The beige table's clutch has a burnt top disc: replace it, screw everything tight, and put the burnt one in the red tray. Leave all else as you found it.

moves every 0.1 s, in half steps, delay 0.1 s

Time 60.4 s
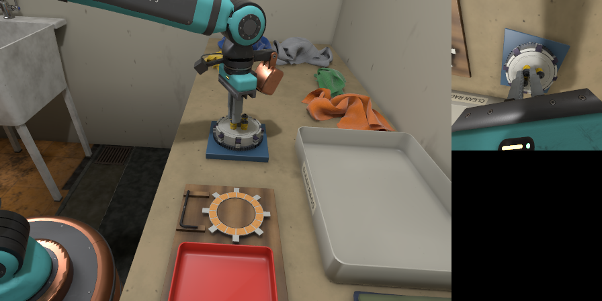C537 R508593408500600500479500598014

R498498500500638500500
R498498500500638500500
R498498500500638498500
R498498501499640498500
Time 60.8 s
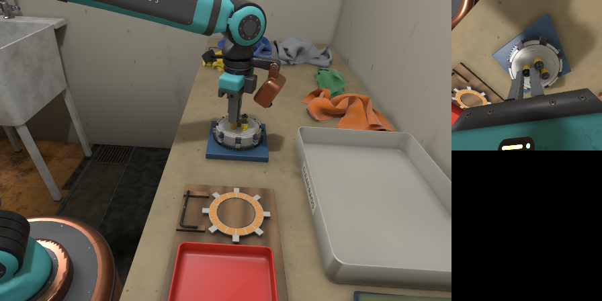C537 R508593408500600500548500588014

R497498499500640500500
R499498499499638501500
R498498499499638502500
R500498500499634502500
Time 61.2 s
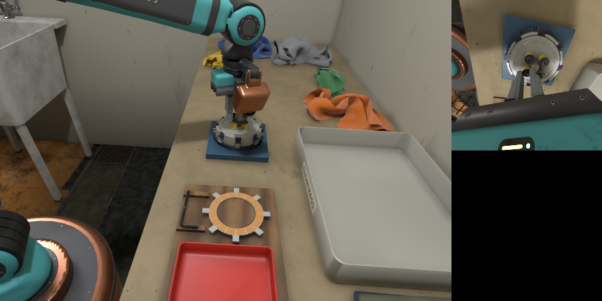C537 R508593408500600500597500526014

R498498500500626500500
R498496500500562500500
R498496499500480500486
R498496501500408500500
